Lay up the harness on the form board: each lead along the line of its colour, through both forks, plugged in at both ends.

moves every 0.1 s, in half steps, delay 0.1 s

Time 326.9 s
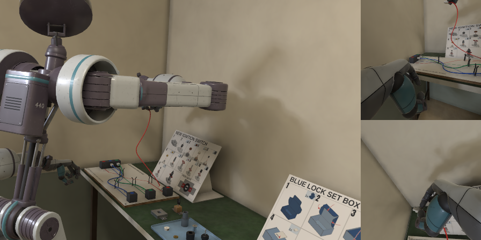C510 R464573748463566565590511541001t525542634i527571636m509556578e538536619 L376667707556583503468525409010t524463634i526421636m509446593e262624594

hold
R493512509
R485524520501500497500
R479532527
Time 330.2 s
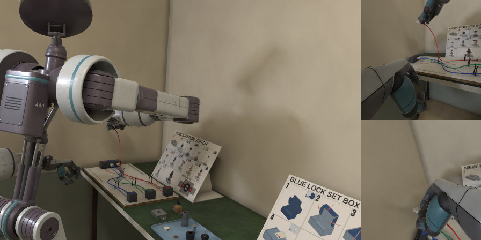C510 R416604759454565561578497562001t524542634i527571636m509556578e512556646 L376667707556583503468525409010t524463634i526421636m509446593e262624594

R507524532504502498500
R506526534504504498500e482514510
R503532532504504500500t502509496e479516511
R501532528504504500500t502511495i502490494
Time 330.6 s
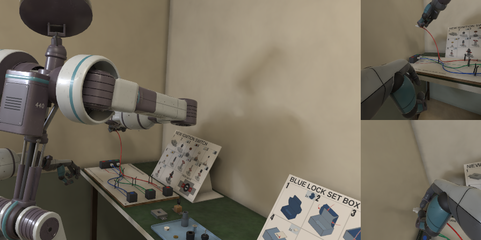C510 R417610767456564564580494560001t524542634i527571636m509556578e508560648 L376667707556583503468525409010t524463634i526421636m509446593e262624594

R500538524504504498500t502512494i502489493
R497540523506506498500t502511495i502490494e475550502
R498544520506506499500t502508496i502492496e474566496
R501548517504506500500t502510495i502491495e474558496
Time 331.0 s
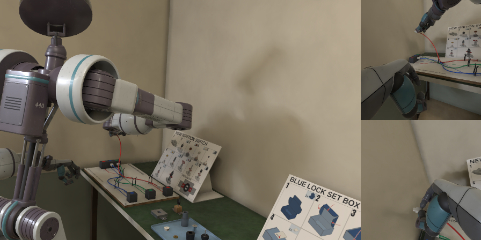C510 R417619772459562567582492557001t524542634i527571636m509556578e503570649 L376667707556583503468525409010t524463634i526421636m509446593e262624594

R503544516504508498500t502511495i502489494e474540500
R504542515504508498500t502513494i502488493
R505548511502508499500t501509496i501491495e475548493
R507544510502508499500t501508496i501492495e474556490
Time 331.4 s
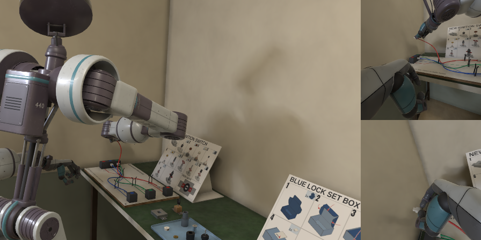C510 R418629776463561570584490553001t524542634i527571636m509556578e498579648 L376667707556583503468525409010t524463634i526421636m509446593e262624594

R508538509502508499500t501509496e476544491
R508530508502506499500t501508496
R503516503
R500506500500502500500
